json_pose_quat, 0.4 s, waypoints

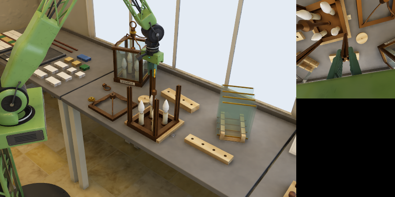R 735 78 230, 1 0 -100, -52 85 -1, 18. Base. Camera 258 -1290 1029, 27 80 -54, 95 -31 2
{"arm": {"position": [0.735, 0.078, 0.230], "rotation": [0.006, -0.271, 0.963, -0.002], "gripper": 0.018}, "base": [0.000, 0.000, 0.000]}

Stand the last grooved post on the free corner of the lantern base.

{"arm": {"position": [0.735, 0.078, 0.221], "gripper": 0.012}}
